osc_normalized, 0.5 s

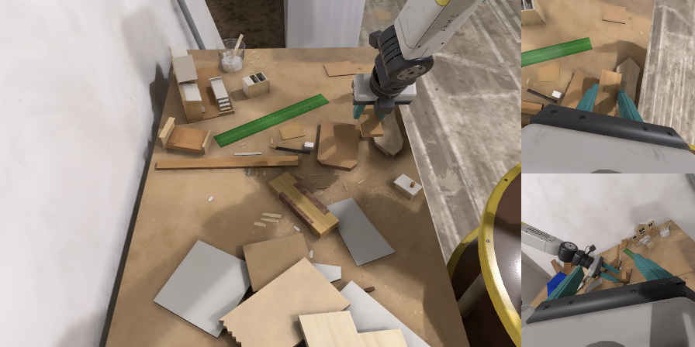R 559 -218 286, 38 90 -23, 82 -44 -37, 110. L 586 -12 84, 32 -32 -89, -71 -71 0, 44. Camera 239 635 714, 48 -43 -77, -70 -72 -3

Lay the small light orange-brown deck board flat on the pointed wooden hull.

[0.001, -0.001, -0.001, 0.000, 0.000, 0.000, -1.00, -0.071, -0.343, -0.274, -0.005, -0.005, 0.016, 0.38]
